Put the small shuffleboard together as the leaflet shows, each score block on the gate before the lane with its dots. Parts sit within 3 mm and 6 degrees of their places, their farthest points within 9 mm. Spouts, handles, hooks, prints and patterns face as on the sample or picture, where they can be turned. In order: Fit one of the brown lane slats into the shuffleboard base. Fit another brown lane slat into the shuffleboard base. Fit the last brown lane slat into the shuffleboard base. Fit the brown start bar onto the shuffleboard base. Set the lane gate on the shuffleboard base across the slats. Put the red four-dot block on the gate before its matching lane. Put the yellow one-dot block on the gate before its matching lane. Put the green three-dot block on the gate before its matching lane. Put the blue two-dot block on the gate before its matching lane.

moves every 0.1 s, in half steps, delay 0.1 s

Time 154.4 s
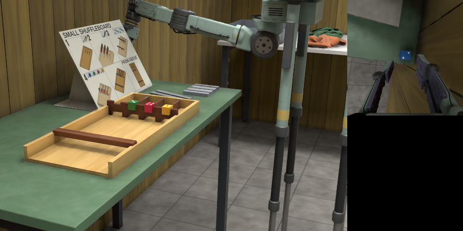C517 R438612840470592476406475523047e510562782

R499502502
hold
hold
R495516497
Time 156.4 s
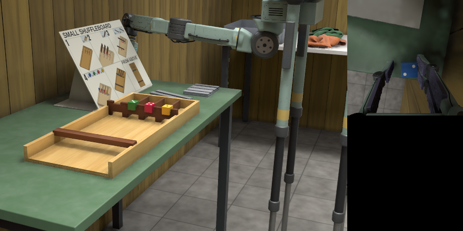C517 R444630830490595471403497524046e507571777

R508500495499500494460
R504500498499500497460
hold
hold
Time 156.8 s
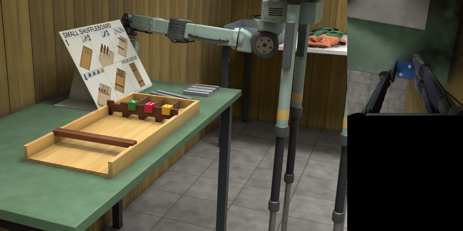C517 R446630830493595470403500524031e507571777

hold
hold
hold
R504488498
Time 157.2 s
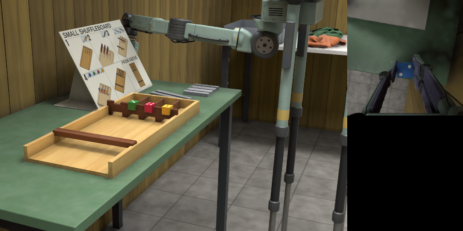C517 R446630830493595470403500524030e507571777

R511472493497502501500
R535462477492510502500
R564462462486518503500e491454421
R583468451485526505500e495440407
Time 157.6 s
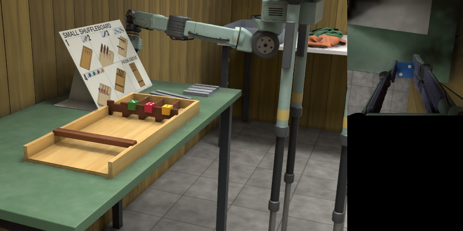C517 R453623825488593466405499531030e505564767

R591478446486530503500e501444411
R595484442491534499500
R595488439497534498500
R589488430499534497500
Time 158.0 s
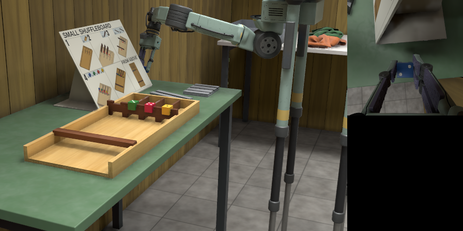C517 R473619813476590465416498554030e506554746

R577488423499534497500
R561488411499534497500
R546488401499534497500e535502376
R525488396499534497500e544514374
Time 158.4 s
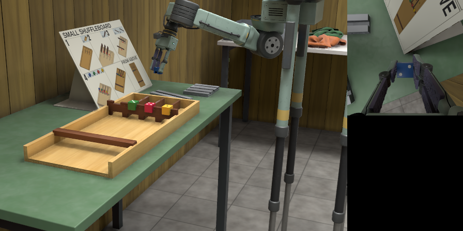C517 R485616797469590471430498571030e511549728

R511488391499534497500e561508373
R496486389498536499500
R488488391498536499500
R479488390498534499500
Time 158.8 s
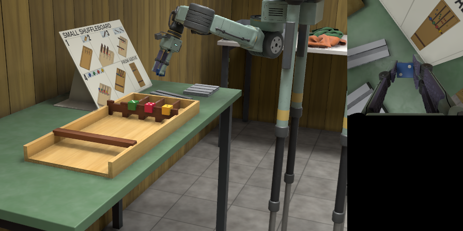C517 R486613771462591481454499589030e527552694

R475488390500534500500
R472488395500534500500
R469490395500536500500
R467492394497536501500
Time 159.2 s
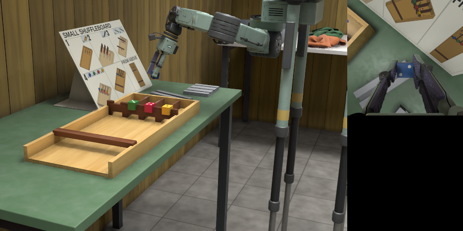C517 R480611748459591492478499598030e549558674

R464490395497536501500
R465492398499534497500
R463494397500534496500
R463494397499536494500
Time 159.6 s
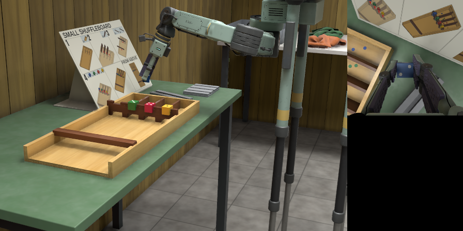C517 R472609725460592502504499600030e564566665

R463494397497536493500
R462494396498536492500
R462496396496534491500
R462498398495528492500
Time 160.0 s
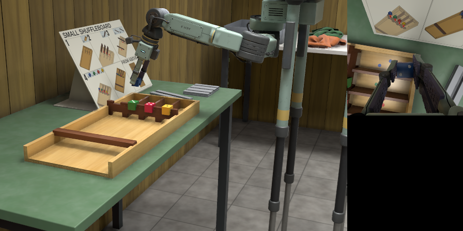C517 R463608703468594511530499596030e566570664

R461498397496520495500
R459498399497510498500
R461502400497504498500
R468512416
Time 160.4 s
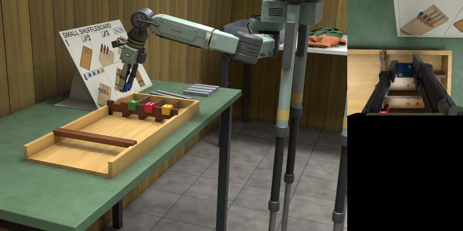C517 R455608681472595513539499592030e560570666

R473522434
R484526462
R492522486
R497514498
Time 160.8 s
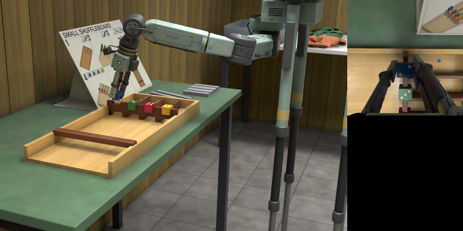C517 R451612671472595513539499592030e556572667

hold
hold
hold
R502504504
R504508505
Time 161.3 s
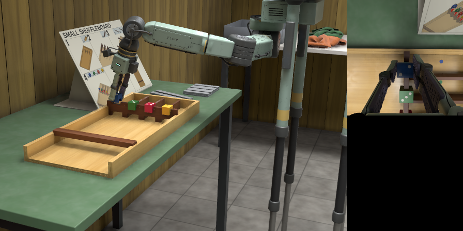C517 R450613671472595512539500592030e556573667

R502510504
R501510503
R500512500
R500514500
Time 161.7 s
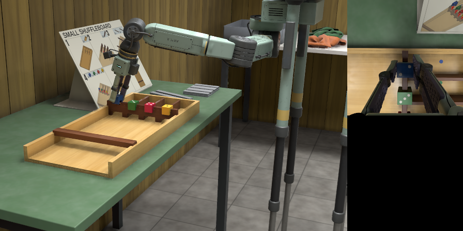C517 R451616672472595512539500592030e557574667

R500514500
R500516500
hold
hold
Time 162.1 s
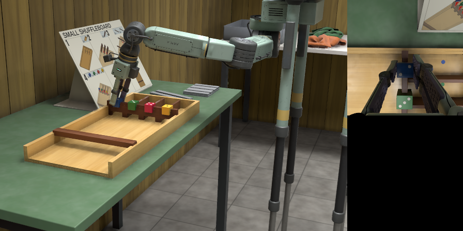C517 R451619672472595512539500592030e557576667

R500502500500500500510
R500502500500500500509
hold
hold
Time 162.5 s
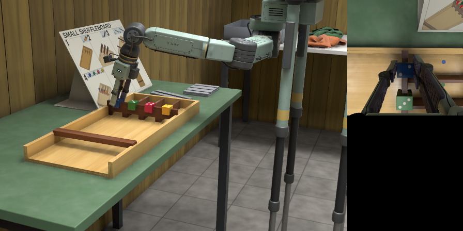C517 R451619672472595512539500592037e557576667

R500498500500500500514
R500484500
R500464500
R500436500501500503500
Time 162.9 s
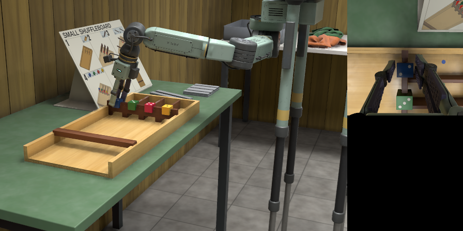C517 R451617672472595512539500592048e557574667

R500410500501500506532
R500396500504500509500
R497394501504500512500
R498402499506500513500
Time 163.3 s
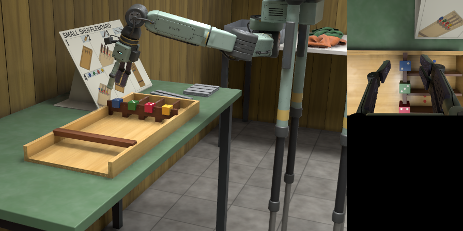C517 R451597672467593514539500592068e558565668

R499422502508502514500
R500448500505500510500
R500470500503500507500
R500486500
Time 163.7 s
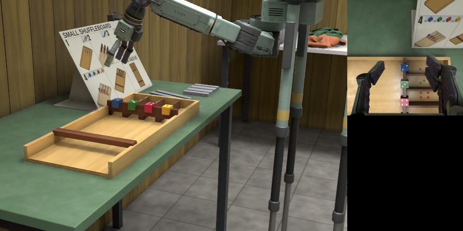C517 R451582672459590518539500592083e559561668

hold
hold
hold
hold
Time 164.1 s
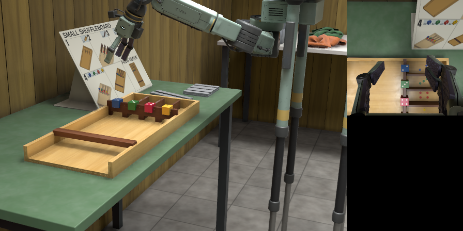C517 R451581672458589518539500592083e559561668

hold
hold
hold
hold
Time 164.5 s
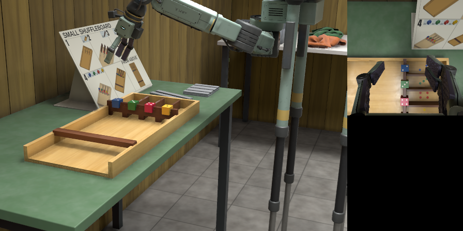C517 R451581672458589518539500592083e559561668

hold
hold
hold
hold
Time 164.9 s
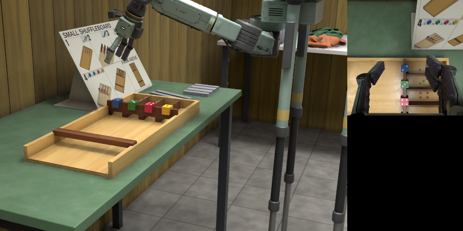C517 R451581672459589518539500592083e559561668

done
